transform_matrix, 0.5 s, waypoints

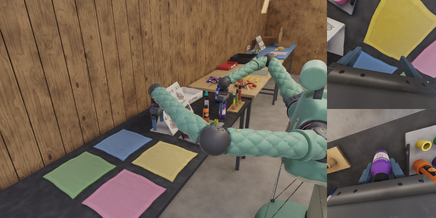R 553 -369 85, 0 1 -100, 32 95 1, 47. L 888 175 183, 0 0 -100, 0 100 0, 110. Base. Camera 464 1257 774, 31 -87 -39, -95 -32 -5
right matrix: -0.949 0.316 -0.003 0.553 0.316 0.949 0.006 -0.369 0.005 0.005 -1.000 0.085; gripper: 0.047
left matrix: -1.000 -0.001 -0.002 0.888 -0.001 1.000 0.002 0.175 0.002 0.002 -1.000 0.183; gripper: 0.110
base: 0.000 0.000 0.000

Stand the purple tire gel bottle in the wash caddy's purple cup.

right matrix: -0.949 0.316 -0.004 0.553 0.316 0.949 0.004 -0.368 0.005 0.003 -1.000 0.129; gripper: 0.042
left matrix: -1.000 -0.001 -0.001 0.888 -0.001 1.000 0.001 0.175 0.001 0.001 -1.000 0.183
